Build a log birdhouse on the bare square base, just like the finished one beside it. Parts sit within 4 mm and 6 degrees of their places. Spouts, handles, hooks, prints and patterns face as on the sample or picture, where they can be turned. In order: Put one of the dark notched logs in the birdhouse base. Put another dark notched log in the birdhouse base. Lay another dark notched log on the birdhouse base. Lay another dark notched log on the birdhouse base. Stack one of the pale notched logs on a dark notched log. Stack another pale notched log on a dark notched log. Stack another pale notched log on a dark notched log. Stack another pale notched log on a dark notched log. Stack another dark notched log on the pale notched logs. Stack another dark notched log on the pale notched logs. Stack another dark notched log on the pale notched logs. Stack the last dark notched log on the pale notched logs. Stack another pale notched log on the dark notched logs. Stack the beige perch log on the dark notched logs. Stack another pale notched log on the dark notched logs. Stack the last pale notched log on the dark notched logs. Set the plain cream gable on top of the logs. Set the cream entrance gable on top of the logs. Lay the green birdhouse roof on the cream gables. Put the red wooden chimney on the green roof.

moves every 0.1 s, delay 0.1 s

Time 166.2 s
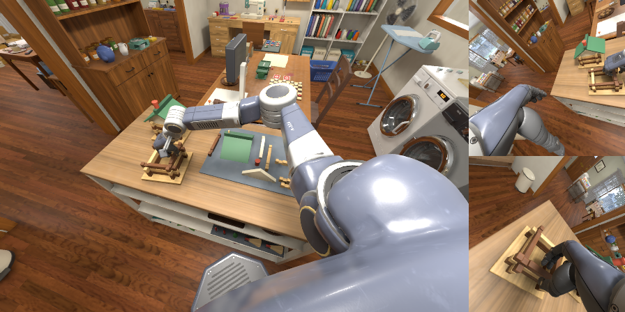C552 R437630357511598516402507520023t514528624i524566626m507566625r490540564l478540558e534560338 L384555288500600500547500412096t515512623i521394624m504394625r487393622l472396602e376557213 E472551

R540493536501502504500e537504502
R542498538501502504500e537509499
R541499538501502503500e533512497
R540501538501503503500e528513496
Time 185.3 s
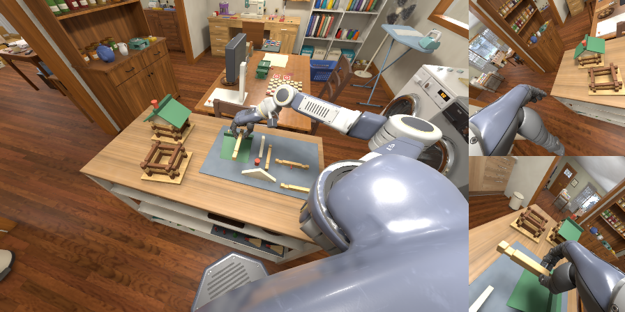C552 R508616367486599503404486526011t515533624i524560625m506559625r490543556l478542551e600565312 L384555288500600500547500412096t515512623i521394624m504394625r487393622l472396602e375557213 E472551

R473500506500519499500
R472499505500519500500
R472498504500518500500
R472499503500518500500e470478519
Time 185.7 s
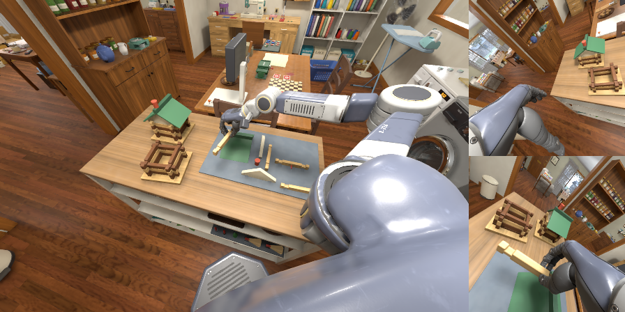C552 R496616371489599507415487551011t515533624i524560625m506559625r490543556l478542551e592550320 L384555288500600500547500412096t515512623i521394624m504394625r487393622l472396602e375557213 E472551

R472499502500519500500e472498519
R472499503500519500500e468505520
R472498503500519500500e466506519
R471498502500519500500e464507518
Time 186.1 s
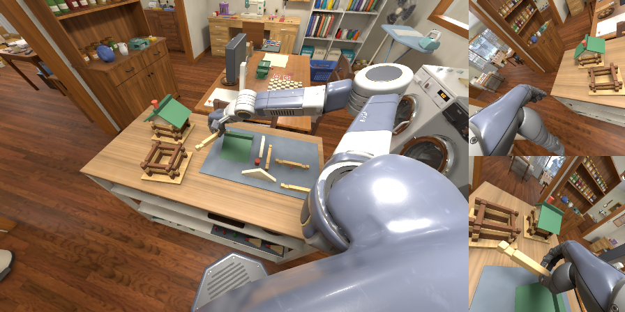C552 R484616372492599509432488572011t515533624i524560625m506559625r490543556l478542551e579546328 L384555288500600500547500412096t515512623i521394624m504394625r487393622l472396602e375557213 E472551

R471499501500519500500e462505516
R472499499500519500500
R472499499500519500500
R472499499500518500500m500494498
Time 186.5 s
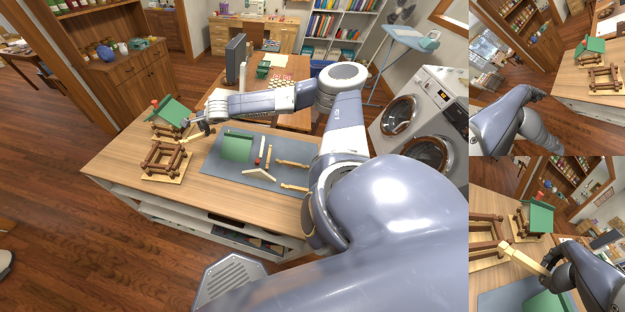C552 R471616373495599511455488588011t515533624i524560625m506559625r490543556l478542551e562548335 L384555288500600500547500412096t515512623i521394624m504394625r487393622l472396602e375557213 E472551

R472500498500518500500e452503505
R472499498500518500500
R471499499499518500500
R469500499499518500500
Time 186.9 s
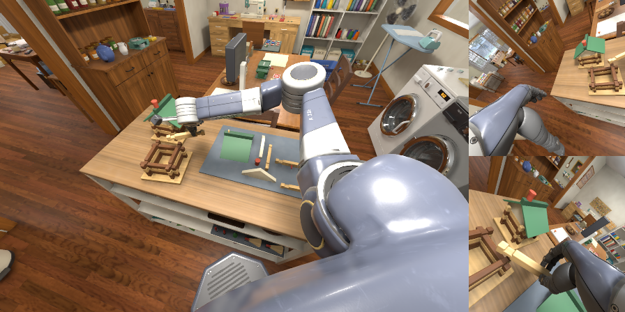C552 R458615373498599511481488598011t515534624i524560625m506560625r490543556l478542551e542549338 L384555288500600500547500412096t515512623i521394624m504394625r487393622l472396602e375557213 E472551

R466501499500518500500
R461505499500516500500e442511484
R459509499500513500500e441514478
R468516498500508500500e455517479
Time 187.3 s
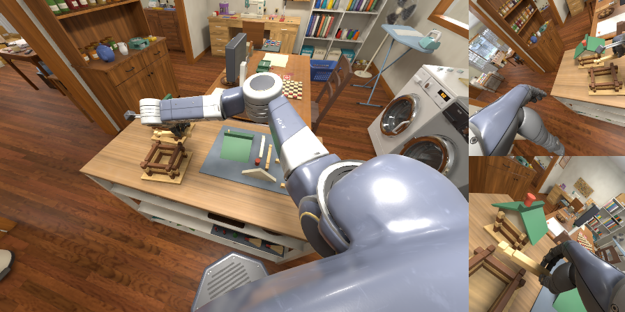C552 R445616373501599510505490599011t515534624i524560625m506560625r490543556l478542551e518554334 L384555288500600500547500412096t515512623i521394624m504394625r487393622l472396602e376557213 E472551

R481521498e471515485
R493517501501501501500e487512492
R500511501e493508496
R502505500e497505499
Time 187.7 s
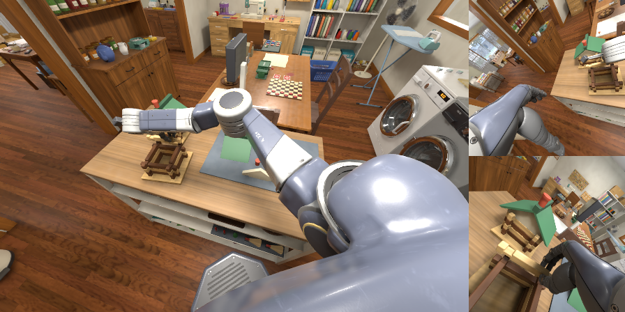C552 R432624373502600510515490598011t515534624i524560625m506560625r490543556l478542551e505560327 L385555288500600500547500412096t515512623i521394624m504394625r487393622l472396602e376557213 E472551

hold
R501500499
hold
hold
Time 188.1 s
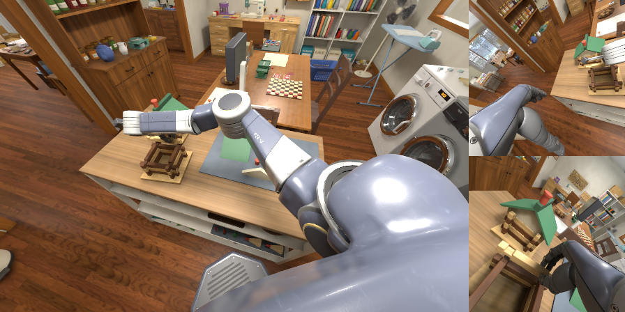C552 R432625373501599510515490598011t515534624i524560625m506560625r490543556l478542551e504560327 L385554288500600500547500412096t515512623i521394624m504394625r487393622l472396602e376556213 E472551

hold
R503499500
R504499500
hold
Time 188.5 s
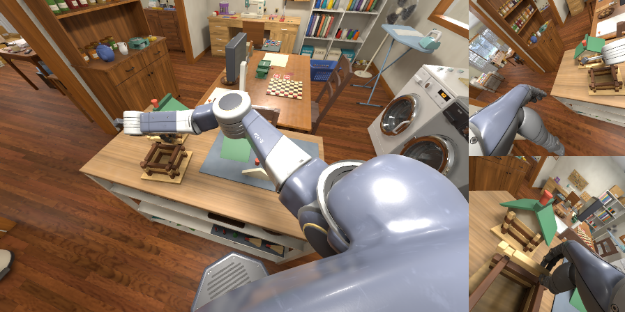C552 R432625373501599510515490598011t515534624i524560625m506560625r490543556l478542551e504560327 L385554288500600500547500412096t515512623i521394624m504394625r487393622l472396602e376557213 E472551

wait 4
R502500499
hold
hold
R502502499
R502506498500499500500
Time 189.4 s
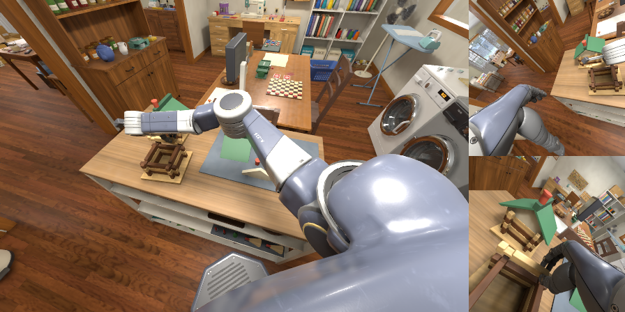C552 R433625373501599510515490598011t515534624i524560625m506560625r490543556l478542551e505560328 L385554288500600500547500412096t515512623i521394624m504394625r487393622l472396602e376557213 E472551

R502509498
R502510498
R501509499500500500500
R501507499
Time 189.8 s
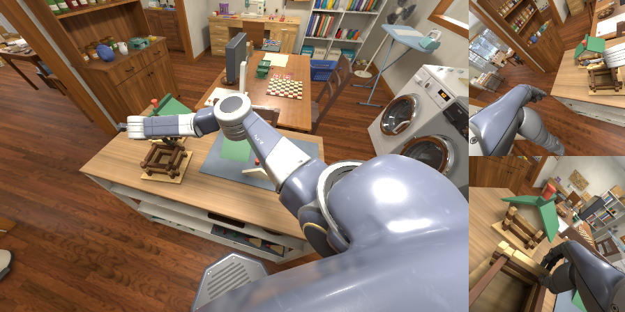C552 R433630373501599510515490598011t515534624i524560625m506560625r490543556l478542551e505563327 L385554288500600500547500412096t515512623i521394624m504394625r487393622l472396602e376557213 E472551

R502505500
R502503500
R502502500
hold
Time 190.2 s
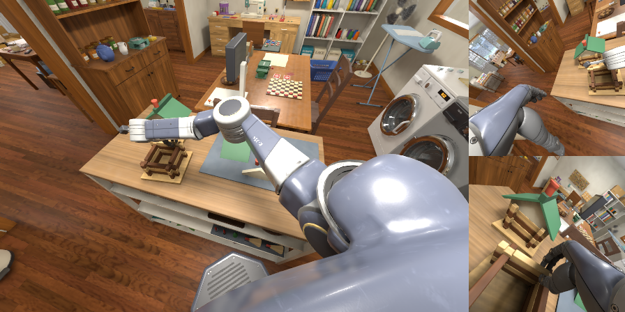C552 R433632373502599510515490598011t515534624i524560625m506560625r490543556l478542551e504564327 L385554288500600500547500412096t515512623i521394624m504394625r487393622l472396602e376557213 E472551

hold
Rt501513496i498494499m500495498
Rt500504499i499498500m500498500
Rt500499500i500501500m500501500
Rt500498500i501502499m500502500
Rt500497500i501503500m500503500
Rt500496500i500504500m500504500
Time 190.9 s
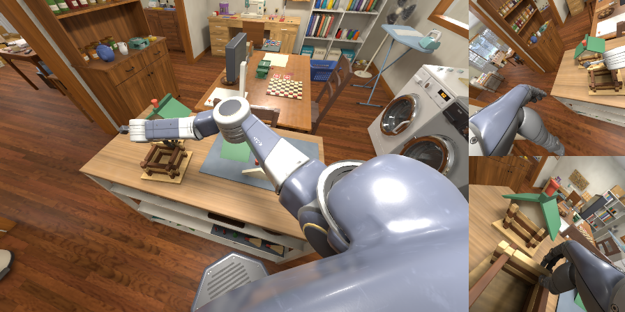C552 R433632373502599510515490598015t515532624i524561625m506561626r490543556l478542551e504564327 L385554288500600500547500412096t515512623i521394624m504394625r487393622l472396602e376557213 E472551

Ri500502500m500504500
hold
R501498499i500501500r500499502l500500503
R501493499r500498506l501498505
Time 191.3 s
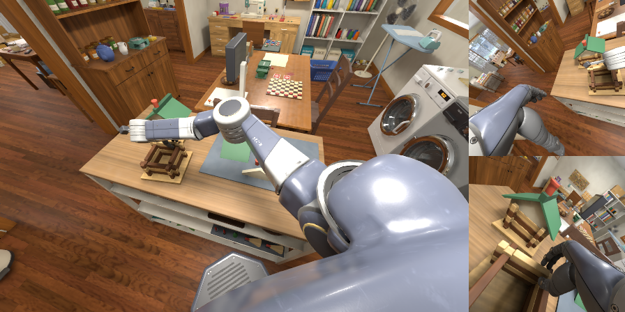C552 R433632373502599510515490598022t515528624i524564625m506566626r490543556l478542551e504565327 L385554288500600500547500412096t515512623i521394624m504394625r487393622l472396602e376557213 E472551

R503488499r500499504l501496504
R512487499r500499506l501498503
R524489498r500499505l500499503e522488513
R538493496r500498503l500500502e533486517
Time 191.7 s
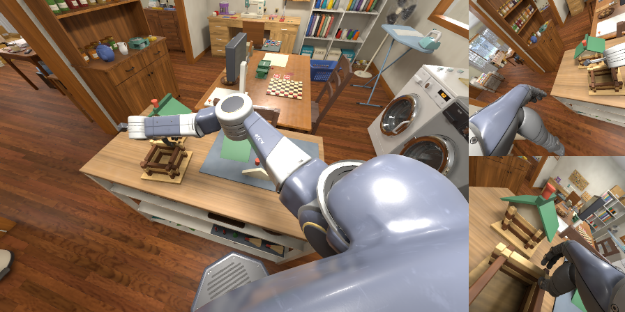C552 R435629373502599510514490598023t515528624i524565625m506566626r490541562l479539556e507562329 L385554288500600500547500412096t515512623i521394624m504394625r487393622l472396602e376557213 E472551

R549496495499501499500r500500502l500500502
R554499495499501498500r500500501
R555500494499501498500
R555499494499502498500e544490508
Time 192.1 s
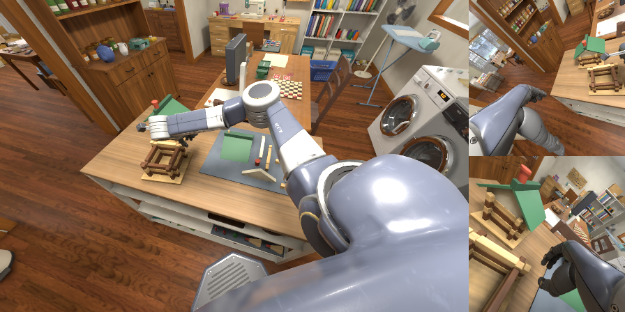C552 R454628370503599510515490598023t515528624i524565625m506566626r490540566l478539559e524558336 L385555288500600500547500412096t515512623i521394624m504394625r487393622l472396602e376558213 E472551

R555500494499502497500e544490505
R555500494499501497500e544491502
R555500494499501498500e544490498
R555500495499502498500e543491495
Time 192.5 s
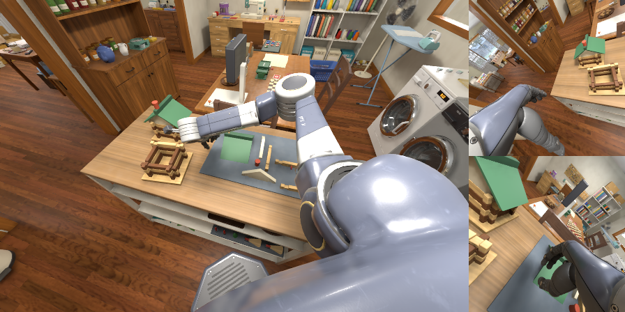C552 R478629368506599509517490598023t515528624i524565625m506566626r490540566l478539559e545555338 L384556288500600500547500412096t515512623i521394624m504394625r487393622l472396602e376558212 E472551

R554499495498502497500e543492493
R554499495499502497500e543491490
R554500494499502497500e544491486
R554500494e542490482
